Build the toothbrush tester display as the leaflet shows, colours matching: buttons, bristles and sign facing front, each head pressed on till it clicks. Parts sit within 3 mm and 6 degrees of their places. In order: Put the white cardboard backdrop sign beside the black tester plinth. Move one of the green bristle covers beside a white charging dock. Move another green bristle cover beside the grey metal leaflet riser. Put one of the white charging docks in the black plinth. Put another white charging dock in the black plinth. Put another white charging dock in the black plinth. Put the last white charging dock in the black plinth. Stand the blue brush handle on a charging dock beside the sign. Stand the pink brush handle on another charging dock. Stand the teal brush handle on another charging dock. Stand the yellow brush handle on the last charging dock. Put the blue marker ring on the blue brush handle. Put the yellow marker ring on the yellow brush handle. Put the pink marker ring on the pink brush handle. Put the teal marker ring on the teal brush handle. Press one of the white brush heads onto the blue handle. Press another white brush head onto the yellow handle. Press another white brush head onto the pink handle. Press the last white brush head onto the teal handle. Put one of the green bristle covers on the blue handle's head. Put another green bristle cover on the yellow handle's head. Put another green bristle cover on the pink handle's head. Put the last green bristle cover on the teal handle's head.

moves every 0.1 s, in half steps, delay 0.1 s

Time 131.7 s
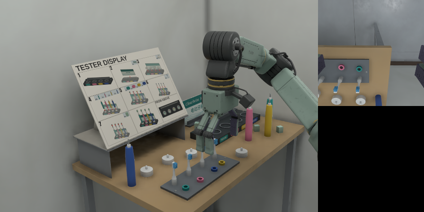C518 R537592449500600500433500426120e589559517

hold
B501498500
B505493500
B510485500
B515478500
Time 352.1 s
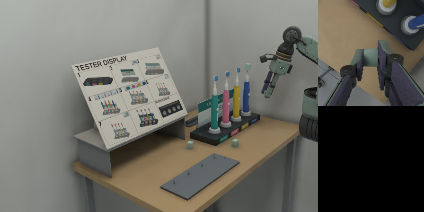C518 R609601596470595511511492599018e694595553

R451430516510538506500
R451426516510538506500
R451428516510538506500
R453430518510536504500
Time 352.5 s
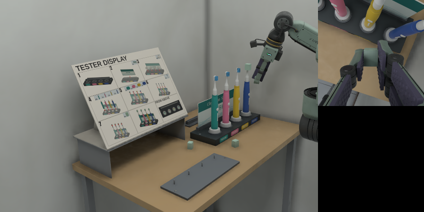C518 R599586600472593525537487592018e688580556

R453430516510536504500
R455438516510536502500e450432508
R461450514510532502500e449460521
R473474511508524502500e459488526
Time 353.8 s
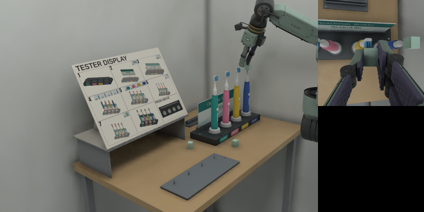C518 R585571605482589542567479571018e672563562

R483510513
R491508510
R494506506
R498504506
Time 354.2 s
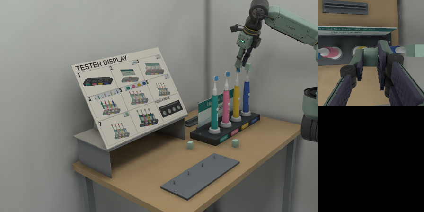C518 R582573607483589543568479570018e669563564

R498504508
R500502508
R500502504
R500504500
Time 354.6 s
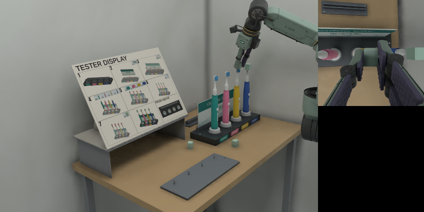C518 R582573608483589543568479570018e669563564

R500506498
hold
R500502500
hold
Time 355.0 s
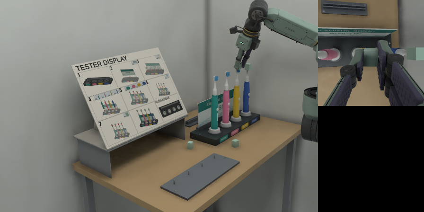C518 R582574608483589543568479570018e669564564

hold
R500502502486500501500
R500502504474500501500
R500506506466500502500
R500508506468500500500
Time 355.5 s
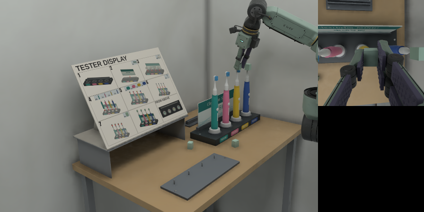C518 R582575609482593532568488572018e667564566

R500514504476500499500
R500516502488500501500
R500518500
R500514500
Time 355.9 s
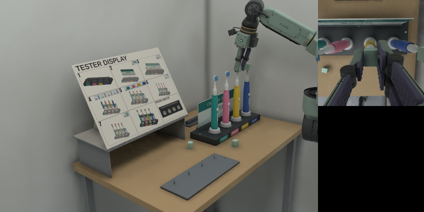C518 R582578610482597519568499573018e664566569

R500510500500500500500
hold
hold
R500502500500500500521
hold
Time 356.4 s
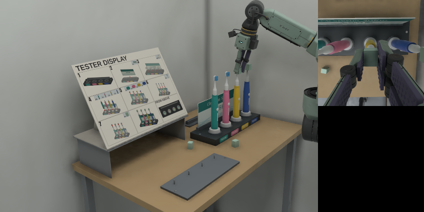C518 R582579610482596519568499573018e665567569

hold
hold
hold
hold
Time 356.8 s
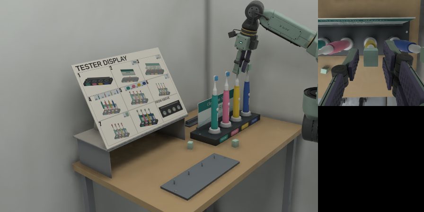C518 R582579610482596519568499573038e665567569

R500488500
R500468500
R487454489500496500500
R462452466500492500500
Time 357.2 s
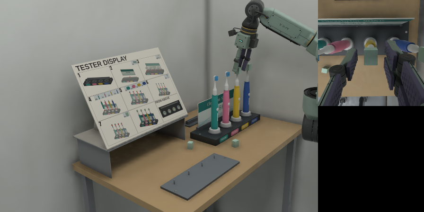C518 R582577610481596519568499573039e664565568

R437464443498488500500
R422482428500484500500
R416496422500482500500
R416500420500482500500
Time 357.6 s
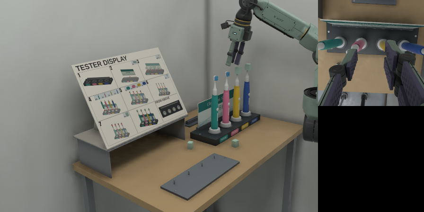C518 R571569600480597517562499578039e656559569

R416500420498482500500
R414500420498482500500
R414500422498482502500
R414500420500480502500e428488508
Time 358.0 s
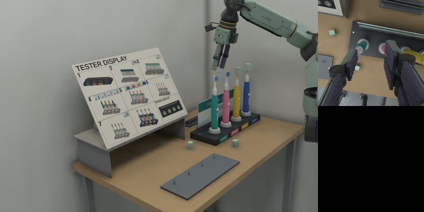C518 R553569584479597514552499586039e644555571

R418508422500482500500
R418520424498482500500
R424542430498484502500e427528520
R439568443498486502500e441548529
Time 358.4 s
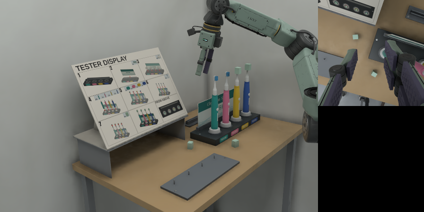C518 R536571567477597511540499592039e629553572

R460592464e469552530
R481606483500496502500
R496614494
R500618500
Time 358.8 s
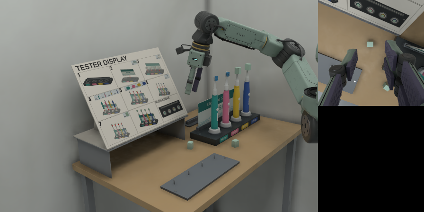C518 R526588559476597509534500594039e621562577

R500614502
R500614500
R502610500
R502600500
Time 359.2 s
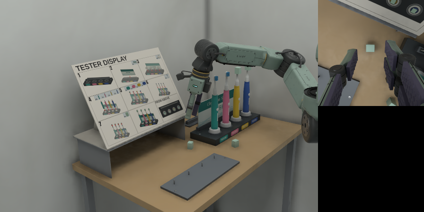C518 R526612559476597509534500594039e625573582

R502584500e505546512
R500560500
R500536500
hold
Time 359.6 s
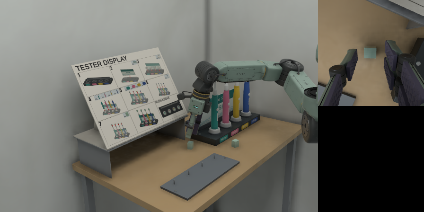C518 R526630559476597508534500594039e626582584

hold
hold
hold
R500522498
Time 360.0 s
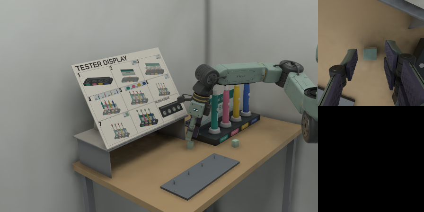C518 R526632559475597509534500594039e626582584

R500542498500502498500
R500548498
R500534498
R502518500
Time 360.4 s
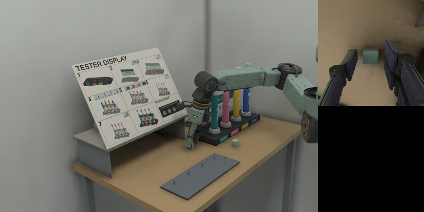C518 R526639558476597509535500594039e625585585

R502506500
hold
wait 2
R500500500500500500461
hold
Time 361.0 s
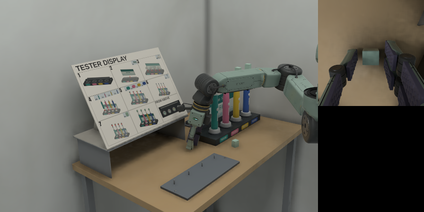C518 R526641558476597509535500594039e625586585

hold
hold
hold
hold
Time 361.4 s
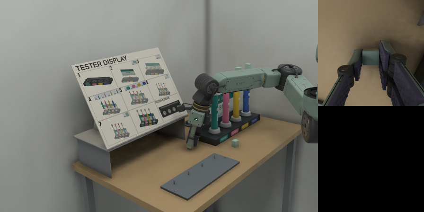C518 R526641558476597509535500594021e625586585

hold
hold
R498496500
R498472500
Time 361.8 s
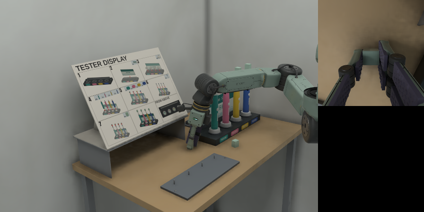C518 R526641558476597509535500594021e625586585

R500442500
R502412500
R500392500
R500384502
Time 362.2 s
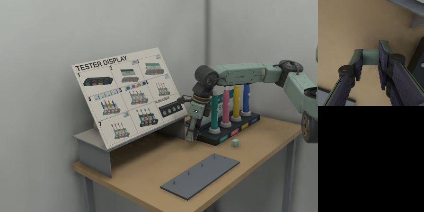C518 R526630558476597509535500594021e625581584

R500384502500500500500
R502384506500496500500
R509384514502492502500
R520398533504482502500e512478491
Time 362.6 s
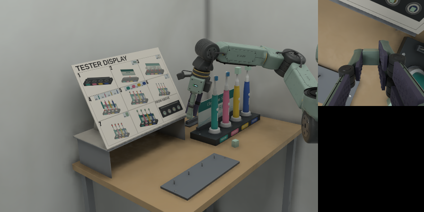C518 R527606559476597509534500594021e625570581

R531408553506470504500
R539434564506464504500
R543452570506462506500
R541466570506460506500
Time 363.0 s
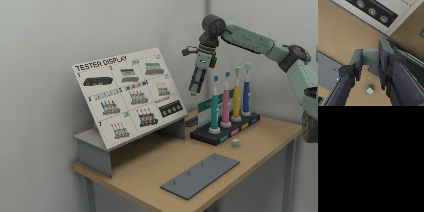C518 R532587568472596507516497599021e629568580

R542470572506460508500
R543476568506460508500e544512498
R543476566506462508500e544502494
R545474564504460508500e538502494
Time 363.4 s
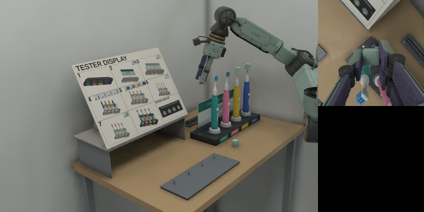C518 R541580582465594502488493599021e638573581

R547474558504460508500e536498492
R553474551504460508500e536496490
R558472543502460508500e537490486
R564474533500460508500e537492486
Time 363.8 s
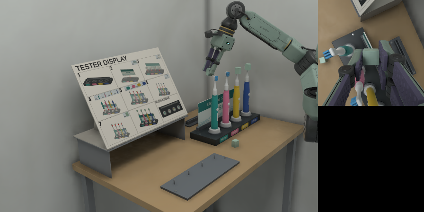C518 R551575594461592494461489591021e646572579

R569476523500462508500e541490484
R571480511500464508500e541494484
R568486505500466508500e541492482
R552500501500474506500e533502486
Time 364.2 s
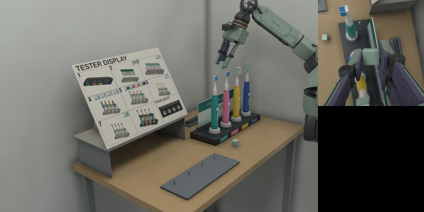C518 R565570599458589483438485577021e654571576

R532512500500484502500e520510495
R514512499498492500500
hold
hold
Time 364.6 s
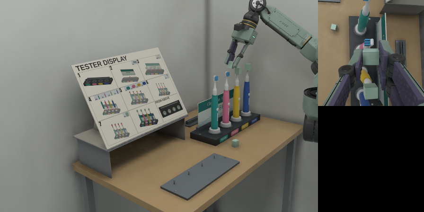C518 R573571599458588478429483568021e659572574

hold
R494504492502502500500
R489506485
R487508483502502500500
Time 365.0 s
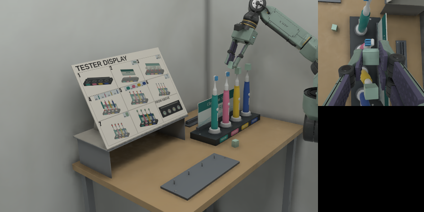C518 R573571599458588478429484569021e659572574

R487510485
R490510491
R492506494
R492504498
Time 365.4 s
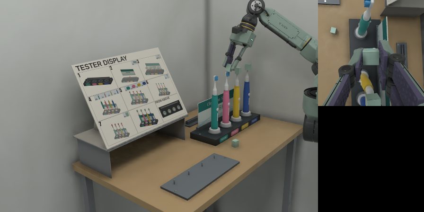C518 R570573596458588479430483569021e660573574

R492502498
hold
R498502500
R500504500
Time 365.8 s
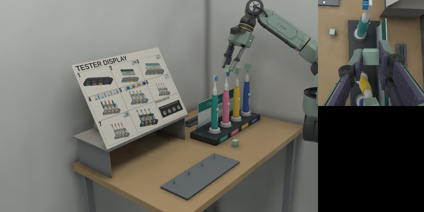C518 R569573595458588479430483569021e659573574

R500506500
hold
R502502500
hold
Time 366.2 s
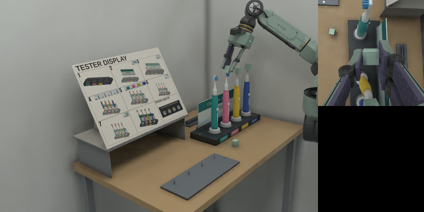C518 R569574595458588479430483569021e659574574

hold
hold
R496502500501500486500
R494504500505500474500
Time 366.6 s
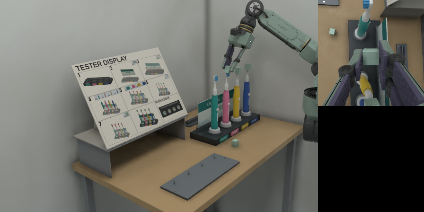C518 R569574595458588479430483569021e659574574

R492506498506500466500
R494508498504500468500
R496512500503500478500
R498516500503500488500
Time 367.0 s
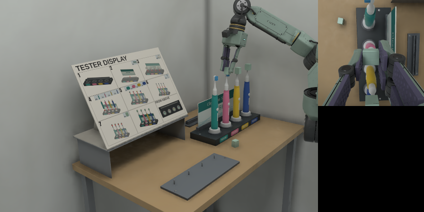C518 R568576595479596481427498569021e651566574

R500518500
R500516500500500498500
hold
R500504500
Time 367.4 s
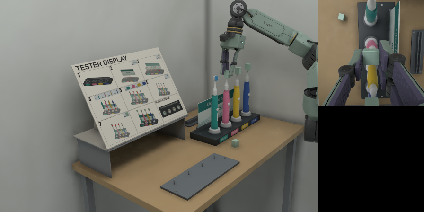C518 R568579595482597482427500569021e650565575

hold
hold
R500502500500500500515
hold
R500500500
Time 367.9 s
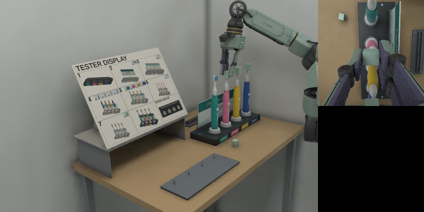C518 R568579595482597482427500569025e650566575

hold
hold
hold
R500490500
R500470500
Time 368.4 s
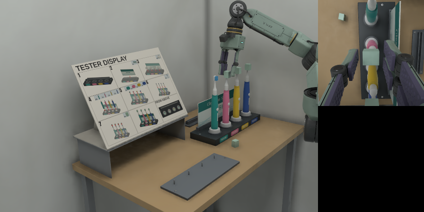C518 R568579595482597482427500569036e650566575

R501454484500502500500
R504452454500508500500
R506462422500512500500
R509482399500516500500
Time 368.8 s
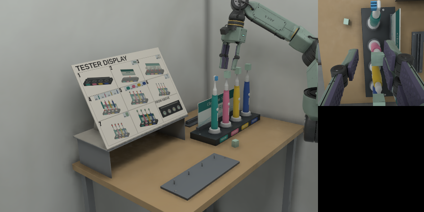C518 R568571589482597483430500571036e649561573

R509504391498518500500
R509522393498518500500e542512490
R507546406498516500500e538528500
R507576432498512500500e538540504
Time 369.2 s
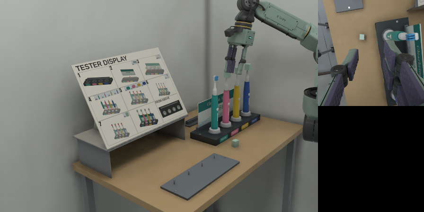C518 R570572568480597486439499579036e658559568

R504600458496508500500e538546504
R501608482e534548504
R500612494e534542500
R502614498e530546503
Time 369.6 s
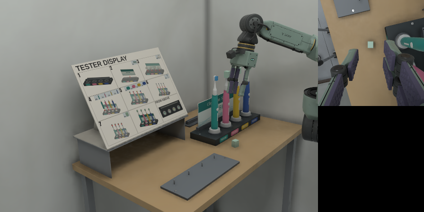C518 R570592560479597485443500582036e665568569

R502614500e524550505
R500612500
R500606500
R500596500
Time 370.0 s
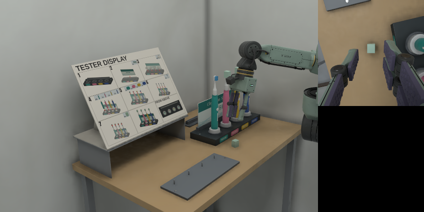C518 R570616560479597485443501582036e670578570

R502578500
R500558500
R500534500
hold
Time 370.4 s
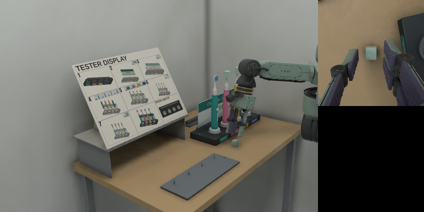C518 R570631560479597485443501582036e672586571

hold
hold
hold
R500522502
R502542502
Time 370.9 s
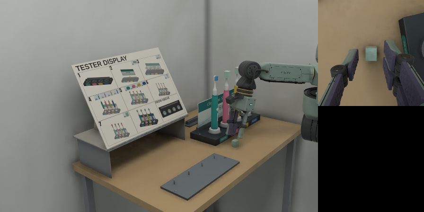C518 R570632560479597485443500582036e672587571

R502546502
R500532500
R500518500
hold
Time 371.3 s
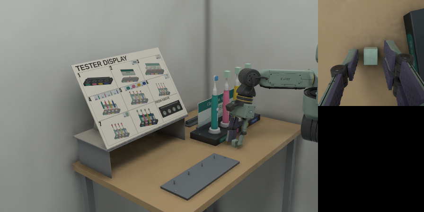C518 R570640560479597485443501582036e673591571

hold
hold
R500500498500500500464
hold
R500500500
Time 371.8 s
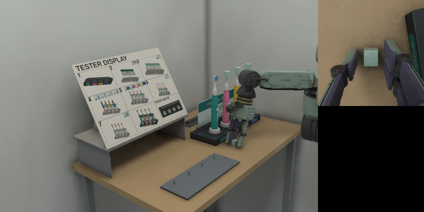C518 R570641560479597485443500582035e673591571

hold
hold
hold
hold
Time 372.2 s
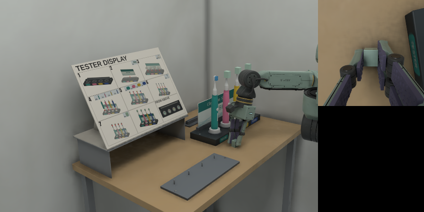C518 R570641560479597485443500582018e673591571

hold
R500486500
R500460500
R500428500
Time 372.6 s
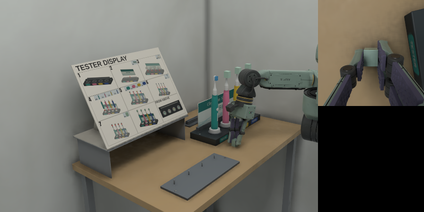C518 R570637560479597485443500582018e673589571

R500400500
R500388500500500500500
R500384500
R498384500500504500500
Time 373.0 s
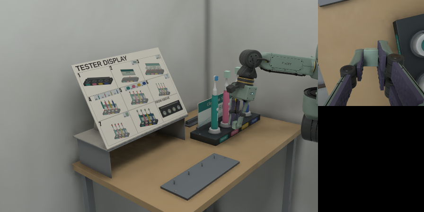C518 R571615560479597486443499582018e671579570

R496382502500510502500
R492390506500518504500e489436481
R488410509500528506500
R485426513502538506500
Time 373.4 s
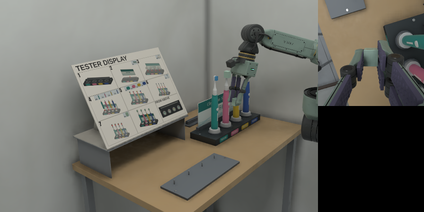C518 R569595561476596488451498587018e669570568

R485444513504540508500e497472488
R487456515504540508500e494488498
R487462515504540508500e488498507
R485468515506540506500e486492503
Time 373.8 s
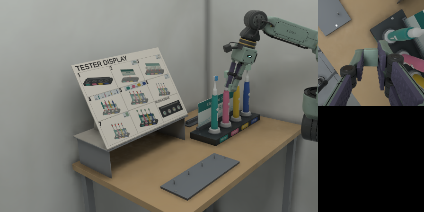C518 R567584564469595499477494597018e668563565

R485472513506540506500e482494507
R487474513506540506500e477500513
R487476515506540506500e475500515
R487478515506538504500e472492509
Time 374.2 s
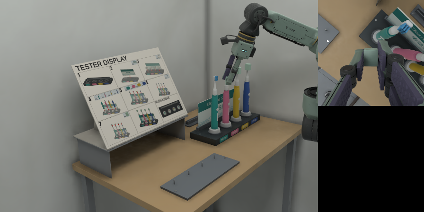C518 R563577567467593514510489599018e663562567

R487478513508540504500e472486505
R487476513508540504500e468484506
R487476513508540504500e466482506
R489478515508540502500e466480504
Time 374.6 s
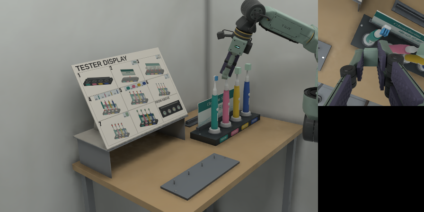C518 R561573569470592526534485593018e659560568

R489482513508538502500e466476500
R487484513508538502500e462482504
R489490511508534502500e466482502
R492498508506526500500e478482497
